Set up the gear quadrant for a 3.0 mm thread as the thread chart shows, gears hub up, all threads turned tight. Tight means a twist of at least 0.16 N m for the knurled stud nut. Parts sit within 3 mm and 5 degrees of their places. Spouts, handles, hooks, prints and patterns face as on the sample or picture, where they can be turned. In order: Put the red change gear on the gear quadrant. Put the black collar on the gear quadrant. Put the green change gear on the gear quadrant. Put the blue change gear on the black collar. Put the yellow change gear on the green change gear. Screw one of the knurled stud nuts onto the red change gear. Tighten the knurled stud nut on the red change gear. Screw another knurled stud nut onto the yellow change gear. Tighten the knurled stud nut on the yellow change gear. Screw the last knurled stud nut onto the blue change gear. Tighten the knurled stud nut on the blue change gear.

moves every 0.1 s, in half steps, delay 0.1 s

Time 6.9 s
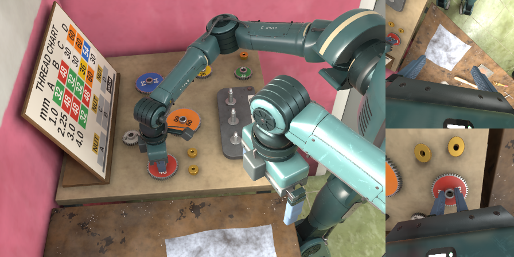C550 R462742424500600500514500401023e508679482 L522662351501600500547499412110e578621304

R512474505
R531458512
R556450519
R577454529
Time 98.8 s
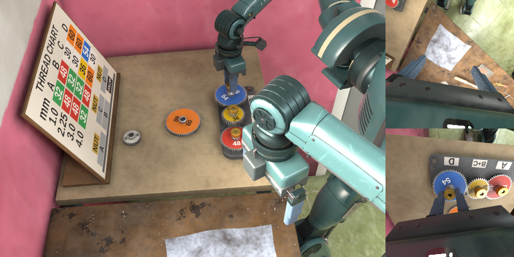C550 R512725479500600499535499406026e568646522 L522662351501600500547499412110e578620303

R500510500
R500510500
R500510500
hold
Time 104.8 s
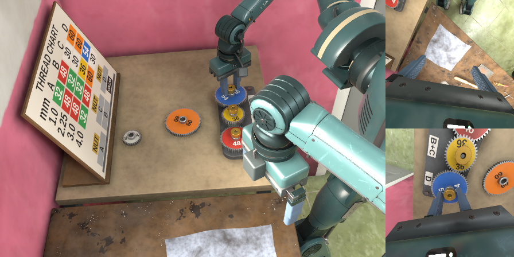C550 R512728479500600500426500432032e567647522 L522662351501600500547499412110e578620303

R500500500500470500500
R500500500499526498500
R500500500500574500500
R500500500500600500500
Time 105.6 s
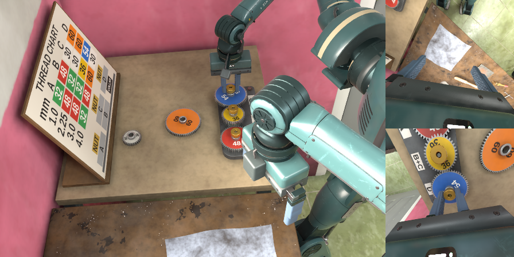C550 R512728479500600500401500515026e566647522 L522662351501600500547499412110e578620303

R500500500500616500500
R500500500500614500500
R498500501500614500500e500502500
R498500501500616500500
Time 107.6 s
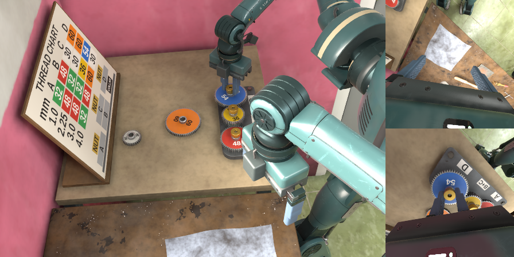C550 R512728479500600500581500442026e566647522 L522662351501600500547499412110e578620303

R500500500500478500510
R501500502500452500506
R500500500500420500500e502502501
R500500500500398500500
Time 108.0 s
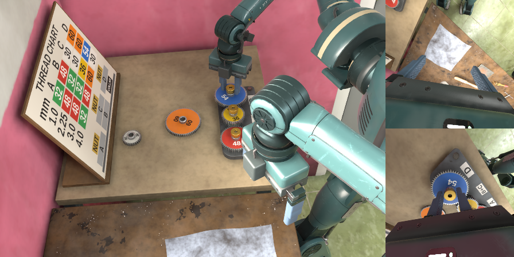C550 R512728479500600500595500470032e567647522 L522662351501600500547499412110e578620303

R500500500500386500500
R500500500500384500500e500500500
R500500500500384500500
R500500500500384500500
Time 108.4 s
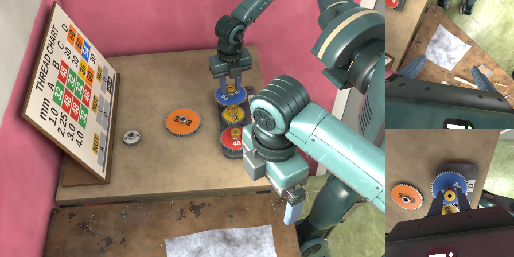C550 R512728479500600500587500549032e567647522 L522662351501600500547499412110e578621303

R500500500500384500500e500502500
R500500500500382500500
R500500500500384500500
R500500500500384500500e500502500
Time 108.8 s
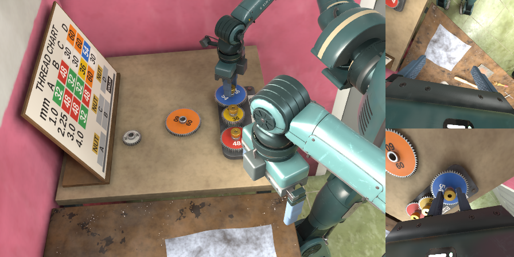C550 R512728479500600500522500598032e567647522 L522662351501600500547499412110e578620303

R500500500499382498500
R500500500499382498500
R500502500500384500500
R500500500500384500500e502502501
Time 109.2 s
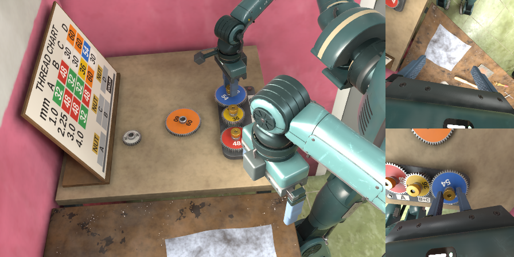C550 R512729479500600500442500582032e566647522 L522662351501600500547499412110e578620303

R500500500500382500500
R500500500500384500500
R500500500500384500500e499498498
R500500500499384498500
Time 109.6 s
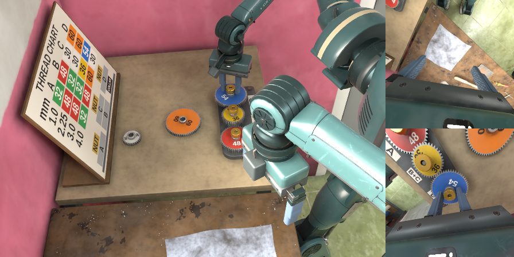C550 R512729479500600501401500512032e566647522 L522662351501600500547499412110e578621303

R500500500499384498500e501504502
R500500500500384500500
R500500500498396501500
R500500500500416500485
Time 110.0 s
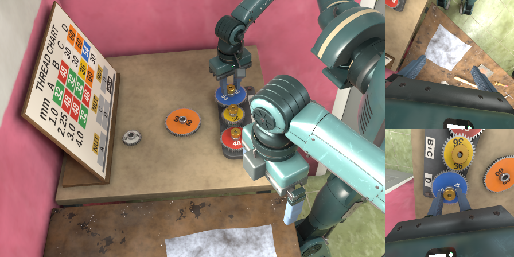C550 R512728479500600500423500437032e567647522 L522662351501600500547499412110e578620303

R498500501500470500500
R500500500500528500500e500506500
R500500500500574500500
R500500500500600500500
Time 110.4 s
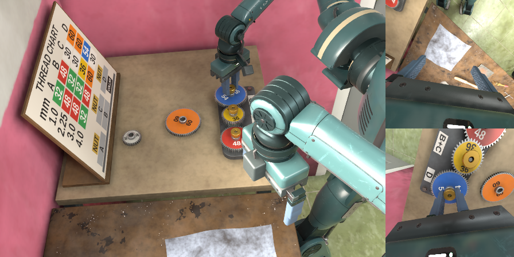C550 R512728479500600500417500444025e567647522 L522662351501600500547499412110e578620303

R500500500500610500500e500500500
R500500500500614500500
R500500500500616500500
R500500500500614500500e501506502
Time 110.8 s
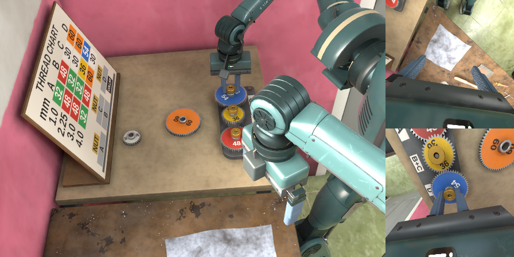C550 R512728479500600500402500520025e566646522 L522662351501600500547499412110e578621303

R500500500500614500500
R500500500500614500500
R498500501500614500500
R498500501500614500500e500502500
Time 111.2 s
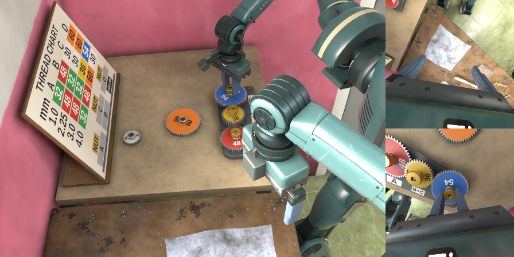C550 R512729479500600500447500585025e566647522 L522662351501600500547499412110e578620303

R498500501501614502500
R498500501501616502500
R498500501500614500500e500504500
R498500501502612499500
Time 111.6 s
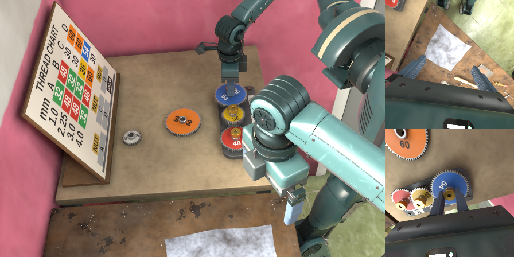C550 R512729479500600500525500597025e567647522 L522662351501600500547499412110e578620303

R498500501502614499500
R498500501500614500500
R498500501500614500500e502504501
R499500502502612499500
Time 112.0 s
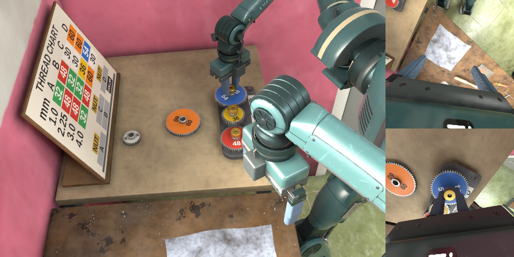C550 R512729479500600499588500548025e567647522 L522662351501600500547499412110e578620303

R499500502502612499500
R499500502502614499500e501504502
R499500502502614499500
R499500502502608499500
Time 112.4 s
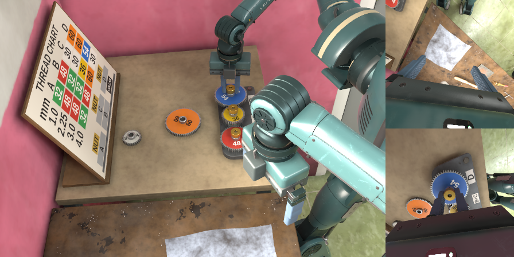C550 R512729479500600499595500469025e567648522 L522662351501600500547499412110e578620303

R501500502502568499500
R501500502500528500500
hold
hold
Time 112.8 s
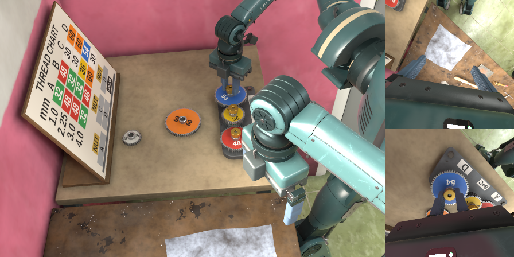C550 R512729479500600499581500442025e567647522 L522662351501600500547499412110e578620303

R501500502502478499510
R501500502502452499507
R500500500500420500500e500504500
R499500498498396501500
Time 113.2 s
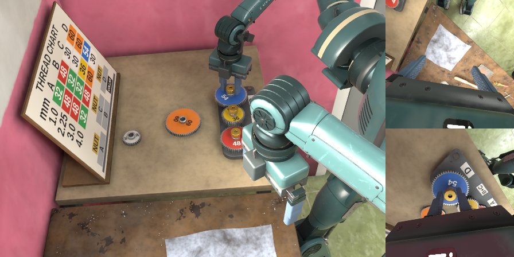C550 R512729479500600500595500470032e566647522 L522662351501600500547499412110e578620303

R500500500500386500500
R500500500500384500500e498498499
R500500500500384500500
R500500500500382500500e500504500
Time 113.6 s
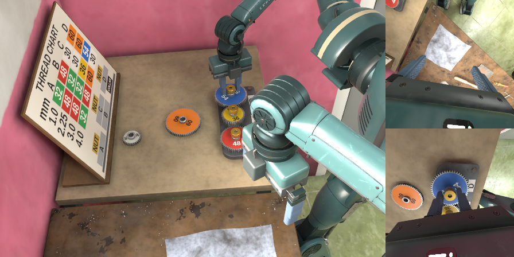C550 R512729479500600500587500550032e566647522 L522662351501600500547499412110e578620303

R500500500500384500500
R500500500500386500500
R500500500500386500500e500500500
R500500500500384500500
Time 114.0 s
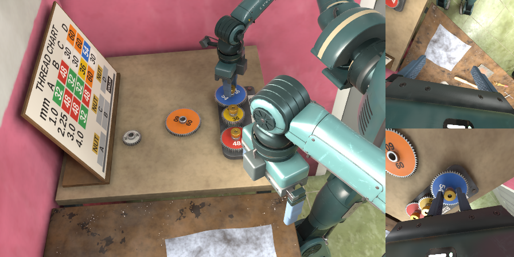C550 R512729479500600500522500597032e566647522 L522662351501600500547499412110e578620303

R500500500500382500500
R500500500500384500500e500502500
R500500500500384500500
R500500500500384500500
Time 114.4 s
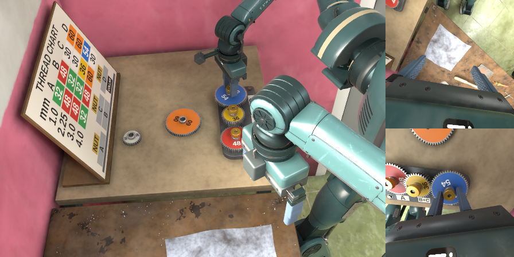C550 R512729479500600500442500581032e566647522 L522662351501600500547499412110e578620303

R500500500500384500500
R500500500499384498500e501506502
R500500500500384500500
R500500500500384500500
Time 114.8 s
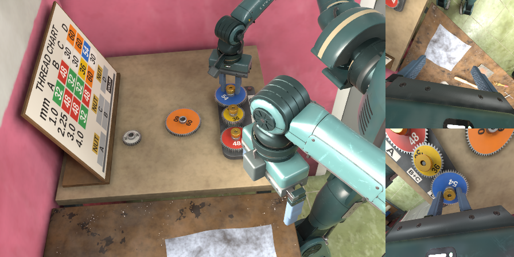C550 R511729479500600500401500511032e567647522 L522662351501600500547499412110e578620303

R500500500500384500500
R500500500500386500500e499498498
R500500500500396500500
R500500500500420500485
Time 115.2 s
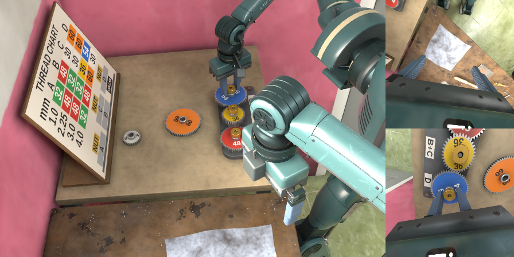C550 R512729479500600500422500437032e567647522 L522662351501600500547499412110e578621303

R500500500500470500500
R500500500500526500500e501508502
R500500500500570500500
R500500500500592500500
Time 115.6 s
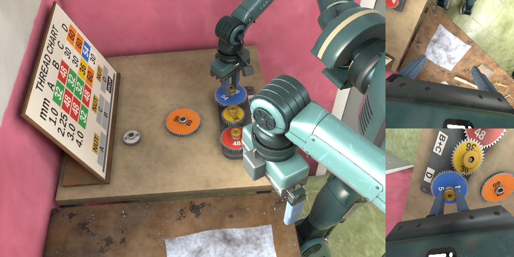C550 R512729479500600500418500443026e567647522 L522662351501600500547499412110e578620303

R500500500500602500500
R500500500500606500500
R500500500500604500500e500504500
R500500500500604500500
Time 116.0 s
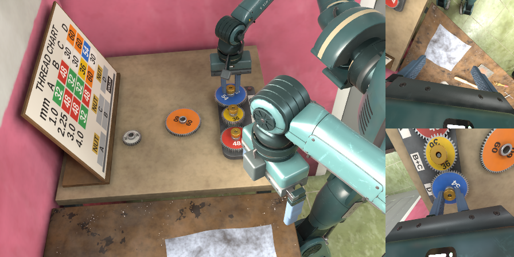C550 R512729479500600500401500513026e566647522 L522662351501600500547499412110e578620303

R500500500500604500500
R500500500500606500500e498502499
R500500500500606500500
R498500501500604500500
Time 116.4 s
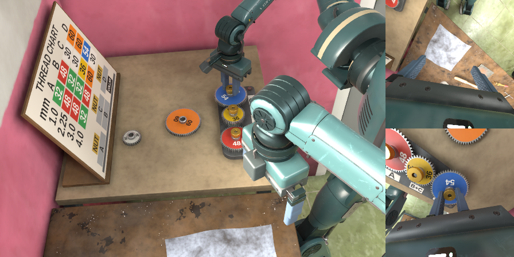C550 R512729479500600500437500578026e566647522 L522662351501600500547499412110e578620303

R498500501500604500500e501506502
R498500501500604500500
R498500501500604500500
R498500501500604500500
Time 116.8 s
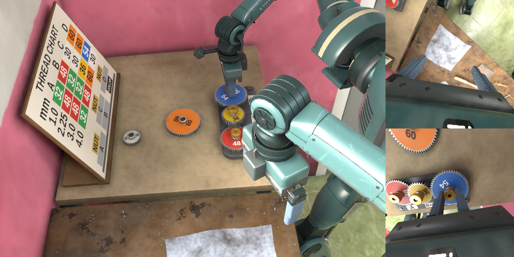C550 R512729479500600500506500600026e566647522 L522662351501600500547499412110e578620303

R498500501500606500500
R498500501502606499500e501504502
R498500501502604499500
R498500501501602502500
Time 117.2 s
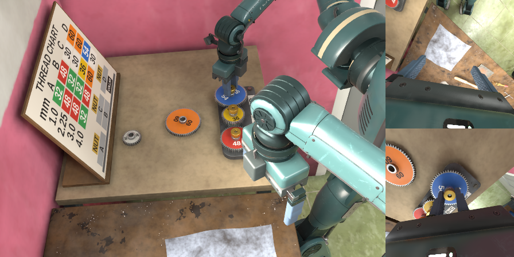C550 R512729479501600500572500569026e566648522 L522662351501600500547499412110e578620303

R498500501501588502500
R498500501500572500500
R498500501500564500500e500504500
R500500500500562500500
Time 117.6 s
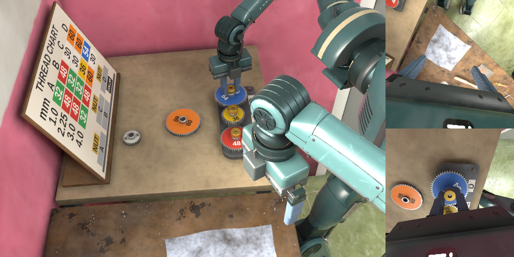C550 R512729479500600500597500525025e566647522 L522662351501600500547499412110e578620303

R499500498500560500500
R499500498500562500500
R499500498500562500500e501504502
R499500498500560500500
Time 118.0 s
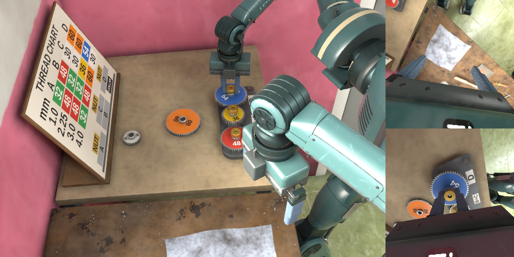C550 R512729479500600500597500477025e567647522 L522662351501600500547499412110e578620303

R500500500500492500500
hold
hold
hold
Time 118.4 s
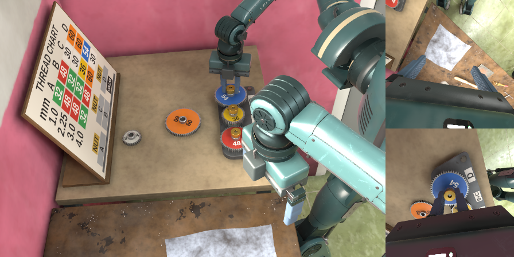C550 R512729479500600500598500480025e566647522 L522662351501600500547499412110e578620303

hold
R500500500500498500515
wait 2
R500500500500500500500
hold
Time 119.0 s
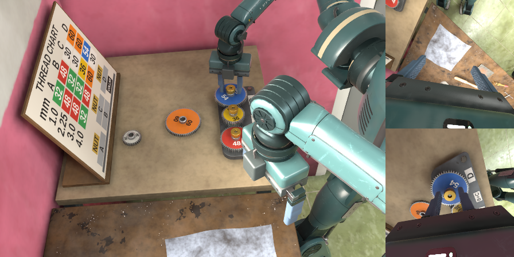C550 R512729479500600500598500480040e566647522 L522662351501600500547499412110e578620303

hold
R500498500
R500488500
R500476500
R500454500
R500434500
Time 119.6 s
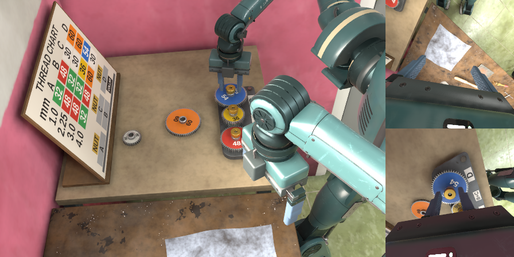C550 R512726479500600500598500480040e568647522 L522662351501600500547499412110e578620303

R500422500
R502424499
R500438500
R500460500
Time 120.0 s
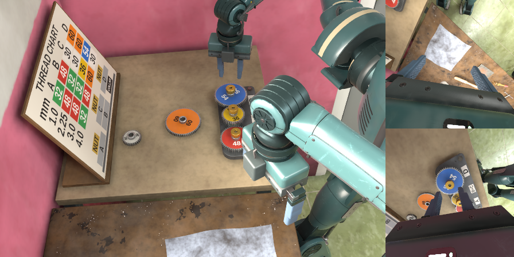C550 R512710479500600500598500480040e572645522 L522662351501600500547499412110e578620303

R500480500
Re501510502
hold
hold
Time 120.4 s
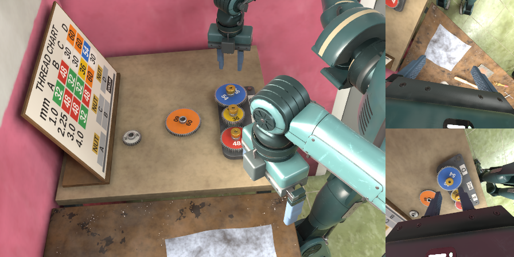C550 R512706479500600500598500480040e572646522 L522662351501600500547499412110e578620303

hold
hold
hold
hold
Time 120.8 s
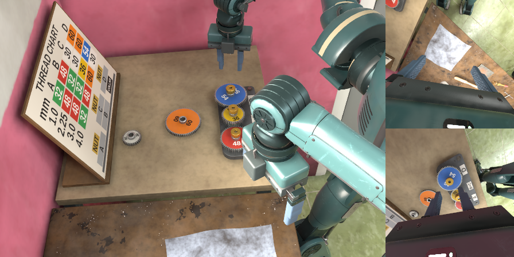C550 R512706479500600500598500480040e572646523 L522662351501600500547499412110e578621303

hold
hold
hold
hold
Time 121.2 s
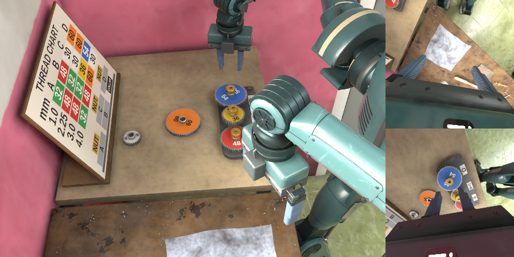C550 R512706479500600500598500480040e572646523 L522662351501600500547499412110e578621303

done
